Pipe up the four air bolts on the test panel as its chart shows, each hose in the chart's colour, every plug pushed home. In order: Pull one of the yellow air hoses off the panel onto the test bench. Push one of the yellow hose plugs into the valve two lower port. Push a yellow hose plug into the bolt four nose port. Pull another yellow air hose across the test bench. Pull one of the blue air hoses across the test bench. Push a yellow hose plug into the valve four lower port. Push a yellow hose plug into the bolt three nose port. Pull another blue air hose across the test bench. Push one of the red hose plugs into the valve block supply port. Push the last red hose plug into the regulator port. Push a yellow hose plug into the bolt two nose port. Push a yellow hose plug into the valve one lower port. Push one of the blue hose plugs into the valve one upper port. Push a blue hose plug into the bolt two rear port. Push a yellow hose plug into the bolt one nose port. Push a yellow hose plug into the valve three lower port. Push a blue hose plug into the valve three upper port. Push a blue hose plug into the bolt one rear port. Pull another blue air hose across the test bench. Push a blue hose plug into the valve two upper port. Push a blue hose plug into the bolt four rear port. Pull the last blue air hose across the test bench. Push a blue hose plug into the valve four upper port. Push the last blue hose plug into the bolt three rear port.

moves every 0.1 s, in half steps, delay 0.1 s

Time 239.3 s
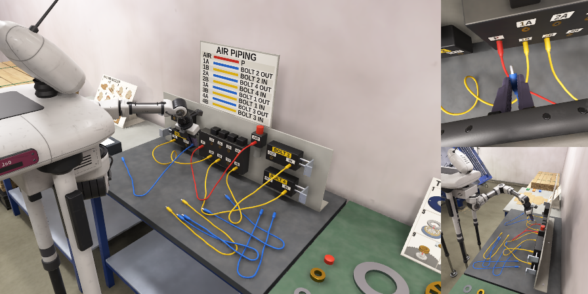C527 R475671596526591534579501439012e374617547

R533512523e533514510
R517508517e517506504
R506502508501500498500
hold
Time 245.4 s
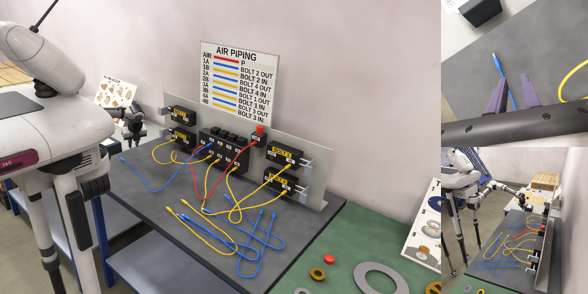C527 R387686614476591534582500557024e341615529

R439540516502480501500
R468534512500490500500
R488522508
hold
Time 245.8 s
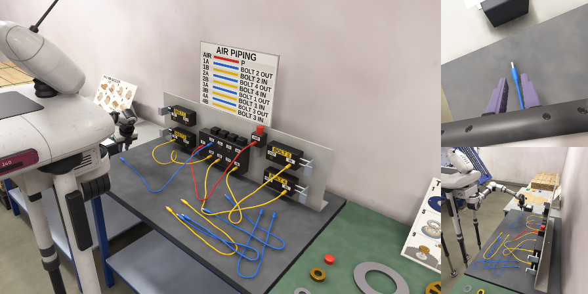C527 R379693617473591532576500565024e340620529

hold
hold
R500510500
R499524502
R495542503500498500500e503518508
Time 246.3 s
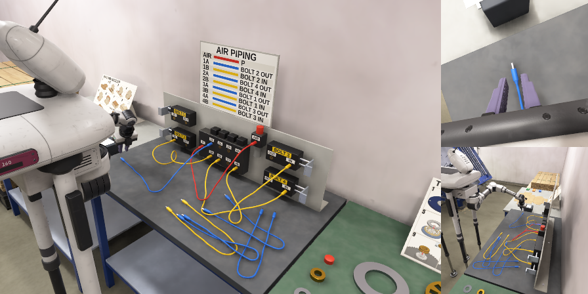C527 R379694617472591532576500565024e340621529

R493554505e503522508
R493552505502498501500
R493540505
R495526506
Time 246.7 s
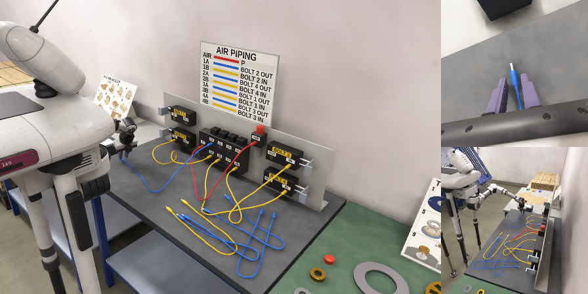C527 R377705618472591531575500566024e340626531

R496518505
R497508503
hold
hold
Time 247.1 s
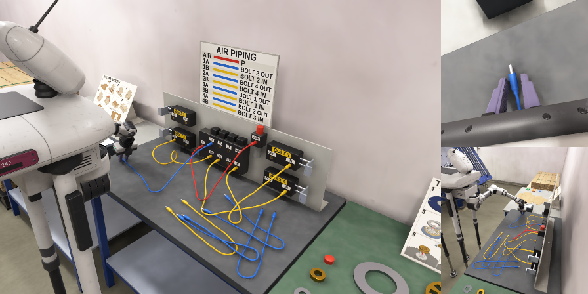C527 R377708618472590532575500566023e340628531

R499504502500500500477
hold
hold
hold
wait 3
